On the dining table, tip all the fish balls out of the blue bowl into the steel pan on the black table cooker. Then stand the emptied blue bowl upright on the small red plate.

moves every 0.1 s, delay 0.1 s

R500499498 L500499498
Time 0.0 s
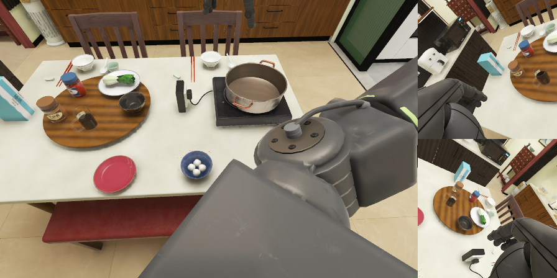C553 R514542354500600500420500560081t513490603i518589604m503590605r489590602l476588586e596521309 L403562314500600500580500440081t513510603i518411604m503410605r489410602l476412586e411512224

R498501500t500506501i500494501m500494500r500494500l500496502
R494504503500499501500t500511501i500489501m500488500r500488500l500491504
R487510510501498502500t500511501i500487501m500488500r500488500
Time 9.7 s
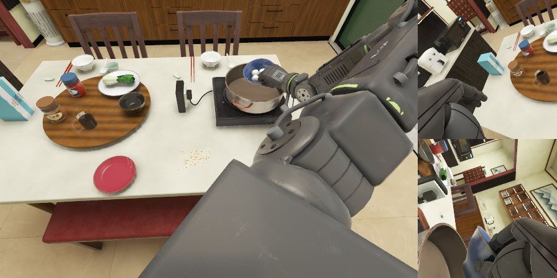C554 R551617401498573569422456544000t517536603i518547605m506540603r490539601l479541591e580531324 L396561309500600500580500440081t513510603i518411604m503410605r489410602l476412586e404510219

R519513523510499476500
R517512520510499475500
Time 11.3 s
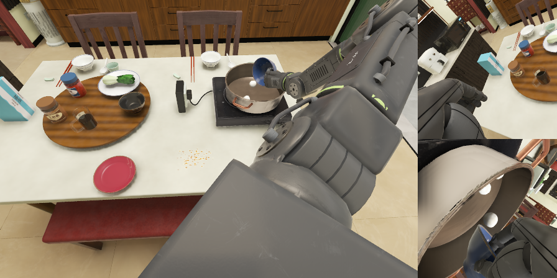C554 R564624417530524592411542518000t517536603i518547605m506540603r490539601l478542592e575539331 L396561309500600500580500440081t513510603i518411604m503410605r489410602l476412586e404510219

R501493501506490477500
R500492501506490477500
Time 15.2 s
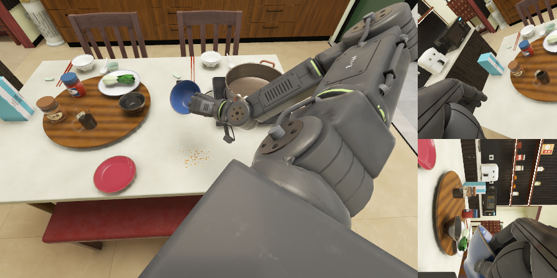C553 R489621369474565572406465499000t517536603i518547605m505540603r489539601l478541591e578552341 L403562313500600500580500440081t513510603i518411604m503410605r489410602l476412586e411511223

R440515458483493513500
R440517458483493512500i497473483r502493496l500499499
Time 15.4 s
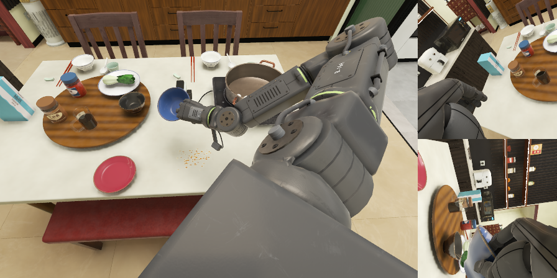C553 R482623364469568566409459499000t517536603i518547605m505540603r490538600l478541591e576555342 L403562313500600500580500440081t513510603i518411604m503410605r489410602l476412586e411511223

R441519459484493511500r497502500e462547512
R441520459484493509500e458545510
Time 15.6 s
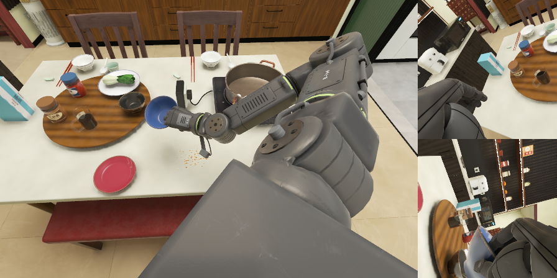C553 R472626357462572558412453500000t517536603i518547605m505539603r493538600l478541591e571563344 L403562313500600500580500440081t513510603i518411604m503410605r489410602l476412586e412511223

R442522460485492508500r498500499
R442525460486492507500r500495497
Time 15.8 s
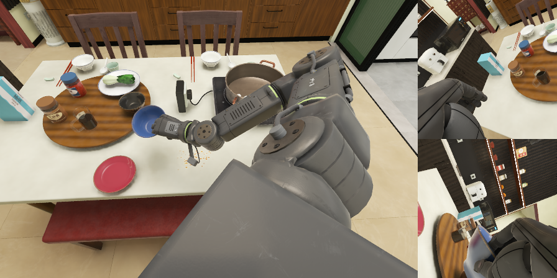C553 R462629351456575550414448502000t517536603i518547605m505540603r491540601l478542591e565571346 L403562313500600500580500440081t513510603i518411604m503410605r489410602l476412586e412511223

R444529461488492506500
R445533462490492504500
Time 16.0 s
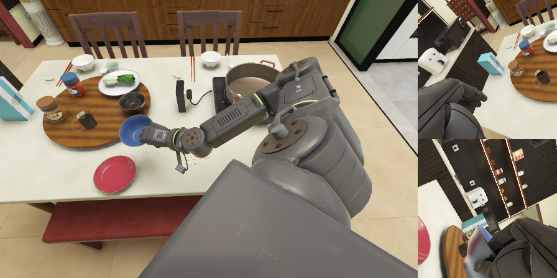C553 R453633344451577541416445502000t517536603i518547605m505540603r490540600l478542591e558578347 L403562313500600500580500440081t513510603i518411604m503410605r489410602l476412586e412511223

R448537464492492503500
R454540468494493502500
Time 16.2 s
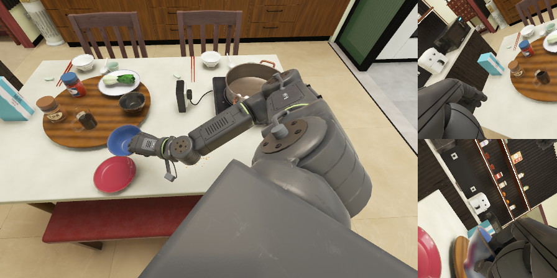C553 R444639338447578534418443502000t517536603i518547605m505540603r490539600l478542591e550585346 L403562313500600500580500440081t513510603i518411604m503410605r489410602l476412586e412511223

R463540473496494501500
R474534481
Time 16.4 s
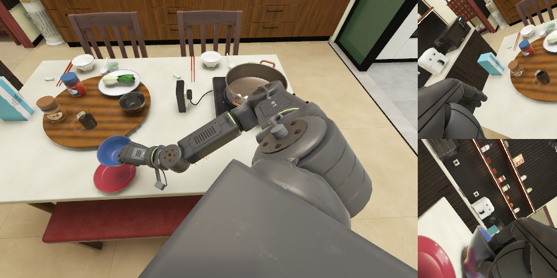C553 R435645332445578529419442501000t517536603i518547605m505540603r490539600l478541591e543592344 L403562313500600500580500440081t513510603i518411604m503410605r489410602l476412586e412511223

R484525488
R493514493
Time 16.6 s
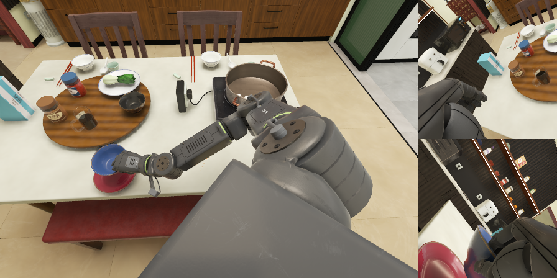C553 R429652328444579526419442500000t517536603i518547605m505540603r490539600l478541591e536598340 L404562313500600500580500440081t513510603i518411604m503410605r489410602l476412586e412511223

hold
hold
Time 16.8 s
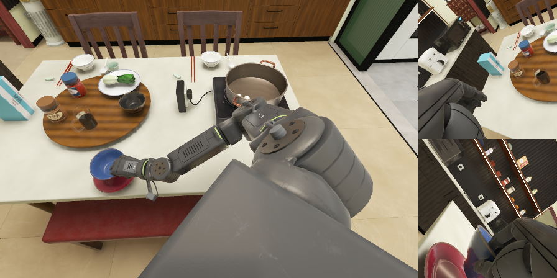C553 R428655327444579525419442500000t517536603i518547605m505540603r490539600l478541591e535600339 L404562313500600500580500440081t513510603i518411604m503410605r489410602l476412586e412511223

hold
hold
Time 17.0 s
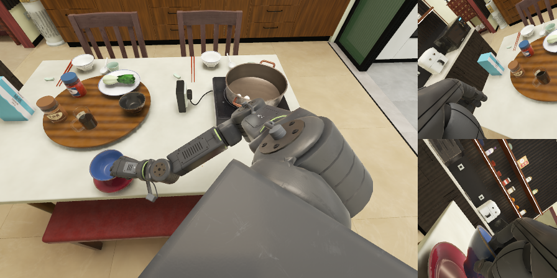C553 R428655327444579525419442500000t517536603i518547605m505540603r490539600l478541591e535600339 L404562313500600500580500440081t513510603i518411604m503410605r489410602l476412586e412511223

R500503500498500500500
R499508500496500499500
R499514500495500498500
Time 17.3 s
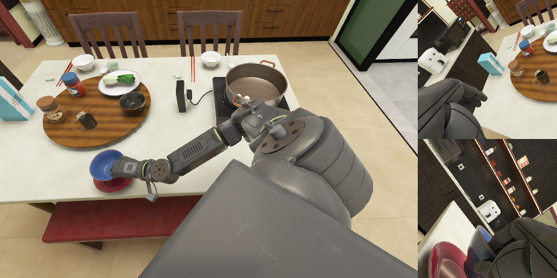C553 R428656327444579525419442500000t517536603i518547605m505540603r490539600l478541591e535600339 L404562313500600500580500440081t513510603i518411604m503410605r489410602l476412586e412511223

R499518499495500498500
R500518499
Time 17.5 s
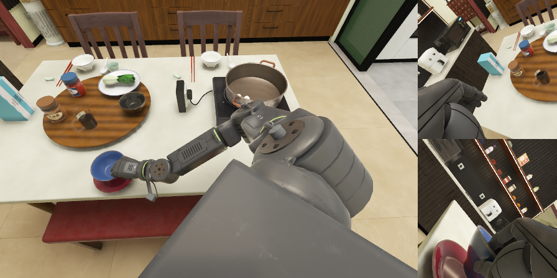C553 R428658328445580522418443502000t517536603i518547605m505540603r490539600l478541591e534601338 L404562313500600500580500440081t513510603i518411604m503410605r489410602l476412586e412511223

R501515499
hold
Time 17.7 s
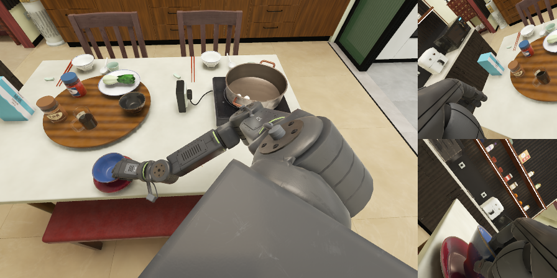C553 R428661328445581521417444503000t517536603i518547605m505540603r490539600l478541591e534602338 L404562313500600500580500440081t513510603i518411604m503410605r489410602l476412586e412511223

hold
R500500499
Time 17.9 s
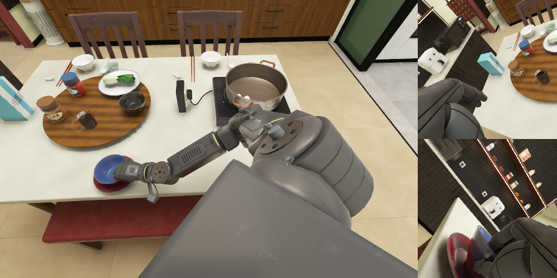C553 R428663327446581520417444504000t517536603i518547605m505540603r490539600l478541591e534603337 L404562313500600500580500440081t513510603i518411604m503410605r489410602l476412586e412511223

hold
hold
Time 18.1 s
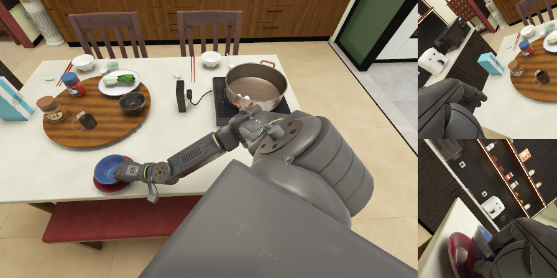C553 R428663328446581520417444504000t517536603i518547605m505540603r490539600l478541591e534603337 L404562313500600500580500440081t513510603i518411604m503410605r489410602l476412586e412511223

Rm499492495r501496498l500499500
Rt497519490i499485493m499496497r501498499
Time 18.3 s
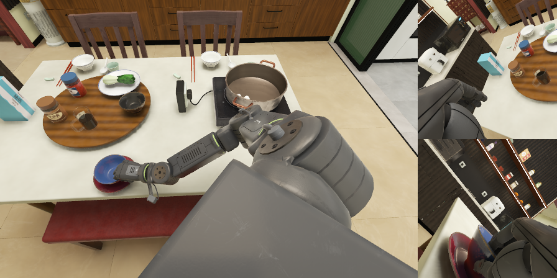C553 R428663328446581520417444503000t517536603i518547605m505540603r490539600l478541591e533603337 L404562313500600500580500440081t513510603i518411604m503410605r489410602l476412586e412511224

R501499499t500501500i500499500m500499500r499500500l500500499
Rt500499500i499501500m500501500r500501500l500501500
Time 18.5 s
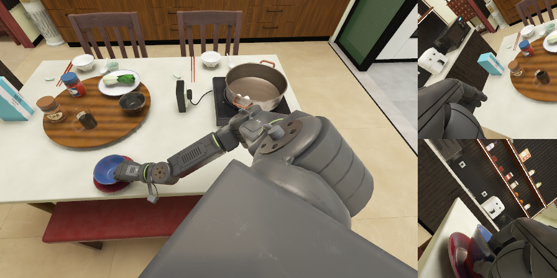C553 R428663328446581520417444503000t518533603i521546605m504539603r490540600l478542591e533603337 L404562314500600500580500440081t513510603i518411604m503410605r489410602l476412586e412511224

R501498499t498500499i497503500m501503501r500502500l499502500
R501496498t498500499i499502500m501503500r500502500l499503500
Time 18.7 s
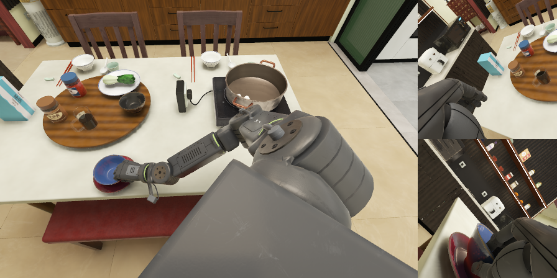C553 R428663328446581520417444503000t518533603i518549605m505541603r490541600l478542591e534603337 L404562313500600500580500440081t513510603i518411604m503410605r489410602l476412586e412511224

R502495498t498498500i500502500m501503500r500503500l500503500
R504490497t497491501i499509500m500512501r499511501l499512501
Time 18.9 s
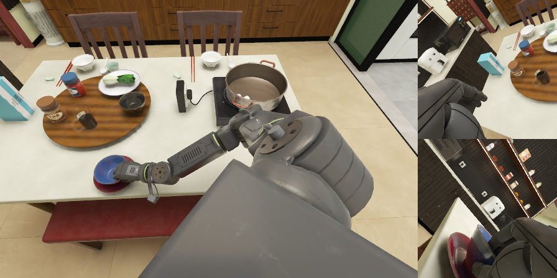C553 R428663327446581520417444503001t517532603i518550605m505542603r490542600l478544591e534603337 L404562314500600500580500440081t513510603i518411604m503410605r489410602l476412586e412511224

R507484496t496483501i500514500m501516502r500516501l499517501
R511474495t496486501i500511500m499514502r500513501
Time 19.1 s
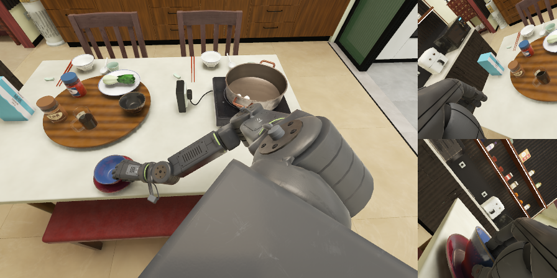C553 R429660327446581521417444504016t515525604i518557605m506551604r489550601l477553592e535601338 L404562313500600500580500440081t513510603i518411604m503410605r489410602l476412586e412511223

R515463494t498492501i500504500m498510501r500511501l500509500
R518453492t499498500l500505500
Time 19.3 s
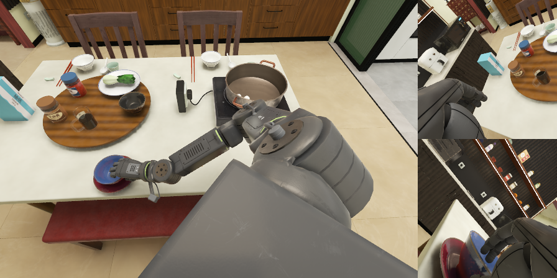C553 R430657326446581521417444503029t513518604i518562605m506557605r490556601l477560592e536600339 L404562313500600500580500440081t513510603i518411604m503410605r489410602l476412586e412511224

R519446492
R519447492
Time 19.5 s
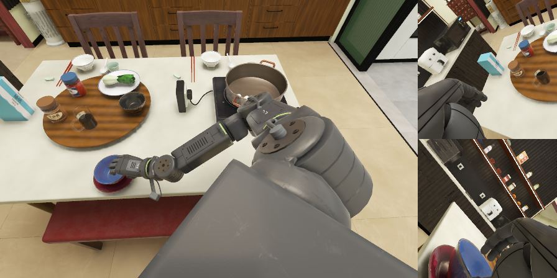C553 R433649326446581521417444504031t513517604i518561605m504561605r490561602l477563592e539596341 L404562313500600500580500440081t513510603i518411604m503410605r489410602l476412586e412511224

R516454493
R511466494
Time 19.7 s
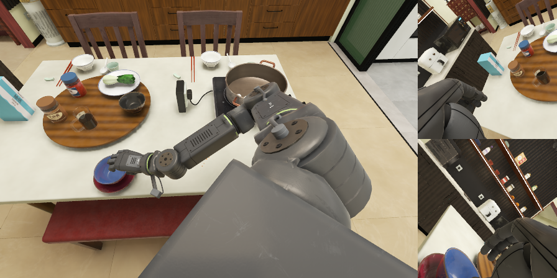C553 R437639324446581521417444504031t513518604i518561605m504561605r489561602l477563592e543589345 L404562313500600500580500440081t513510603i518411604m503410605r489410602l476412586e412511223

hold
R502491498
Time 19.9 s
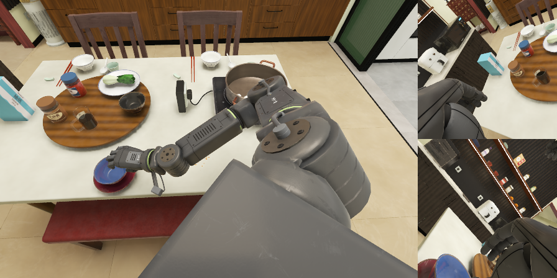C553 R438635324446581521417444503031t513518604i518561605m504561605r489561602l477563592e544587346 L403562313500600500580500440081t513510603i518411604m503410605r489410602l476412586e412511224

hold
hold
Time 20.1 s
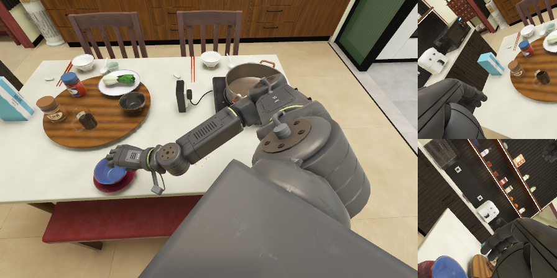C553 R438634324446581521417444504031t513518604i518561605m504561605r489561602l477563592e545586347 L403562314500600500580500440081t513510603i518411604m503410605r489410602l476412586e412511224

hold
hold
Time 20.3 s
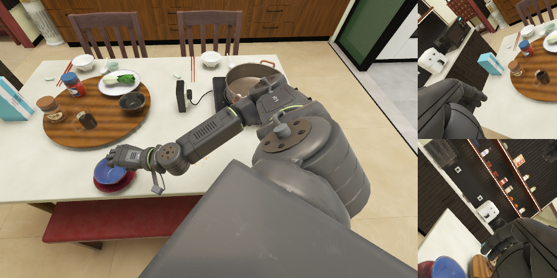C553 R438634324446581521417444503031t513518604i518561605m504561605r489561602l477563592e545586347 L404562314500600500580500440081t513510603i518411604m503410605r489410602l476412586e412511224

hold
hold
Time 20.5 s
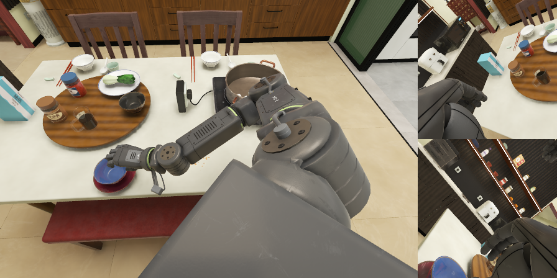C553 R438634324446581521417444503031t513518604i518561605m504561605r489561602l477563592e545586347 L404562313500600500580500440081t513510603i518411604m503410605r489410602l476412586e412511224

hold
hold
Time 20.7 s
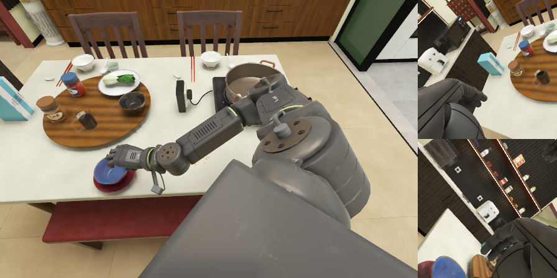C553 R438634324446581521417444503031t513518604i518561605m504561605r489561602l477563592e545586347 L403562314500600500580500440081t513510603i518411604m503410605r489410602l476412586e412511224

hold
hold
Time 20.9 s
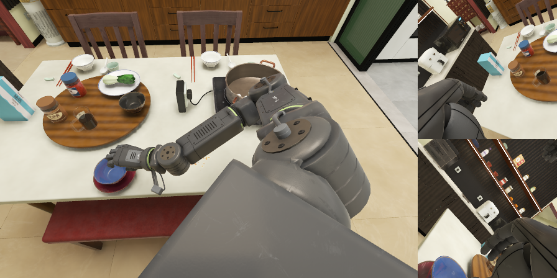C553 R438634324446581521417444503031t513518604i518561605m504561605r489561602l477563592e545586347 L403562314500600500580500440081t513510603i518411604m503410605r489410602l476412586e412511224

done
